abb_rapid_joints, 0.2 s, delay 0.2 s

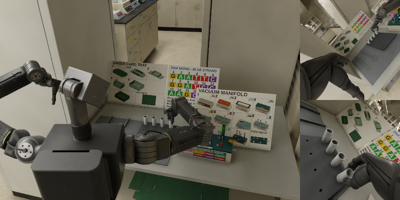R joints 67 53 -70 77 73 -50 7, 636 -317 872, 0 1 -100, 96 28 1, 19, tips 12 22 104, 20 54 106, 5 53 105, -8 34 52, -16 31 48. L joints 145 68 -107 126 106 -76 35, 399 206 1173, 0 0 -100, -91 42 0, 81, tips 13 10 103, 18 -89 104, 3 -90 105, -11 -90 102, -24 -88 86. Torso joints 681. Base. Camera -674 -291 1780, 86 6 -50, 5 -100 -4
T_ROB_R: MoveAbsJ [66.7,53.2,-70.5,77.1,72.8,-50.1,6.9], vmax, fine, tool0;
T_ROB_R: g_MoveTo 19.3;
T_ROB_R: Set_thumb [12.5,21.7,104.1];
T_ROB_R: Set_index [19.6,53.8,105.5];
T_ROB_R: Set_middle [5.1,53.4,104.7];
T_ROB_R: Set_ring [-8.1,33.5,51.5];
T_ROB_R: Set_little [-16.3,31.2,48.0];
T_ROB_L: MoveAbsJ [145.4,68.2,-106.7,125.8,106.1,-75.7,34.8], vmax, fine, tool0;
T_ROB_L: g_MoveTo 80.6;
T_ROB_L: Set_thumb [12.7,10.3,103.3];
T_ROB_L: Set_index [17.7,-89.0,104.3];
T_ROB_L: Set_middle [3.3,-89.5,105.2];
T_ROB_L: Set_ring [-10.5,-90.1,102.1];
T_ROB_L: Set_little [-23.7,-87.9,85.7];
Set_torso [681.2];
Set_base [0.0,0.0,0.0];

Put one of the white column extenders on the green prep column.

T_ROB_R: MoveAbsJ [68.1,53.8,-69.9,78.2,73.1,-52.1,7.2], vmax, fine, tool0;
T_ROB_R: g_MoveTo 4.5;
T_ROB_R: Set_thumb [13.1,29.2,102.6];
T_ROB_R: Set_index [19.2,49.4,104.4];
T_ROB_R: Set_middle [5.1,50.4,103.6];
T_ROB_R: Set_ring [-8.3,33.7,51.0];
T_ROB_R: Set_little [-15.7,31.2,48.4];
